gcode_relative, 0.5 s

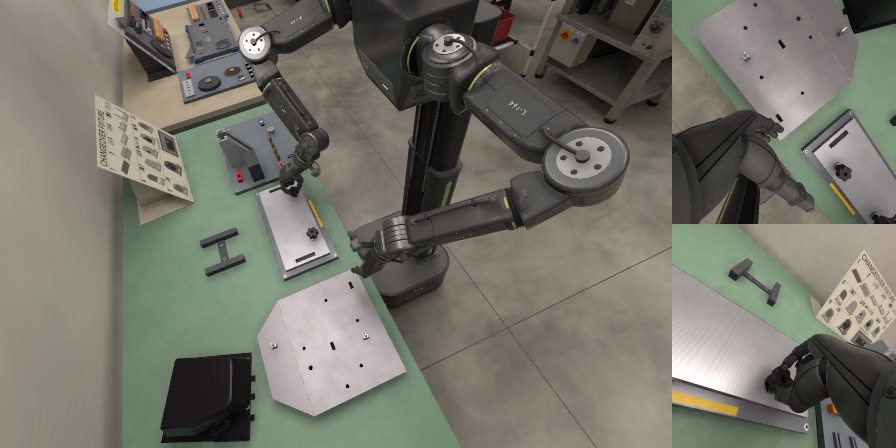R 418 -11 935, 0 0 -100, 96 -28 0, 9, tips 5 26 103, 15 57 105, 5 38 53, -8 36 47, -18 35 43. L 352 333 1021, 23 -84 -48, -17 -52 84, 81, tips 13 11 103, 17 -89 104, 3 -90 105, -11 -90 102, -24 -88 86. Base. Camera 469 699 1701, -13 -56 -82, -92 38 -11

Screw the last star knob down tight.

T1 G91 G1 X-0.1 Y-0.5 Z0.0 A0.0 B0.0 C0.0 S10.1
T1 M100 (thumb) -19.9 -44.1 28.7
T1 M100 (index) -9.9 46.1 30.0
T2 G91 G1 X-0.1 Y-0.5 Z0.2
